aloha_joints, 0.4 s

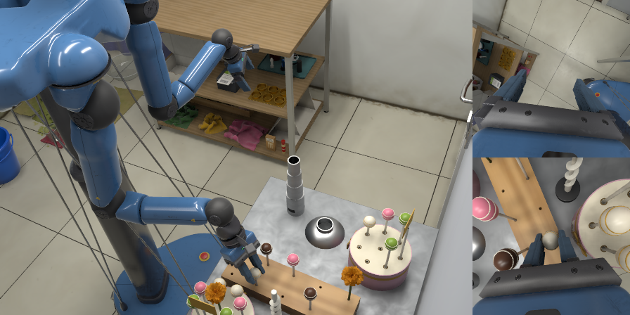R joints 8 -19 118 -14 -76 -149, 394 -312 104, 35 -28 -89, -62 -79 1, 30. L joints 53 -8 121 6 -91 121, 322 499 163, 30 23 -93, -8 -96 -27, 94. Torso joints 803. Base. Camera 537 -994 1290, -14 68 -72, 99 9 -11
[0.925, -0.148, 2.109, 0.103, -1.586, 2.112, 1.00, 0.140, -0.329, 2.053, -0.243, -1.321, -2.607, 0.32, 0.803, 0.000, 0.000, 0.000]

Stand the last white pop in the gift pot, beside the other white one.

[0.925, -0.148, 2.109, 0.103, -1.586, 2.112, 1.00, 0.142, -0.328, 2.070, -0.240, -1.337, -2.614, 0.29, 0.803, 0.000, 0.000, 0.000]
